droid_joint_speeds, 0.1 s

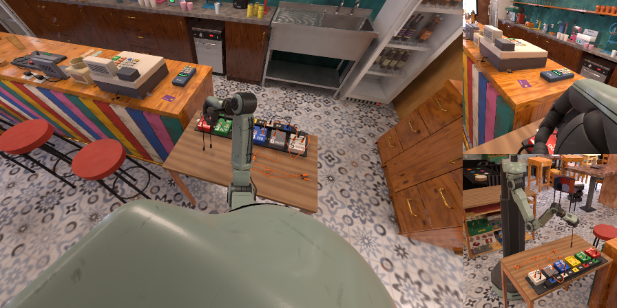R joints -36 28 117 35 -101 8, 436 459 257, -28 36 -89, 55 82 16, 0, tips 22 46 129, 25 63 132, 8 53 79, -13 51 70. Torso joints 625. Base. Head 38 57. Camera 86 43 772, 44 34 -84, 61 -79 0

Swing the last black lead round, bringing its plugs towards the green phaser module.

[0.10, -0.29, 0.21, 0.06, 0.04, -0.10, 1.00, 0.000, 0.000, 0.000, 0.000, 0.000, 0.000, 0.000, 0.000, 0.000, 0.000, 0.000, 0.000, 0.000, 0.000, 0.000, 0.00, 0.00, 0.00]
